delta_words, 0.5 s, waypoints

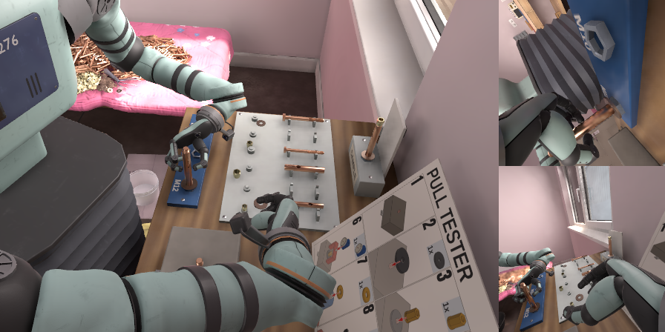R 25 492 377, -59 57 57, 70 0 71, 21, tips 13 16 104, 13 62 106, 5 37 62. L -105 604 556, 10 27 -96, 99 0 10, 12, tips 14 -21 91, 16 -53 92, 6 -37 56. Base. Camera 668, 3 72 69, 100 -4 0

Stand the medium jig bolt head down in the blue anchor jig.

R right 0 close 1t500501500i500500500m500500500 L right 2 up 11 away 29 tipaway 2 cw 1 tipleft 1 open 11t500506500i498490499m500501506 B500500500
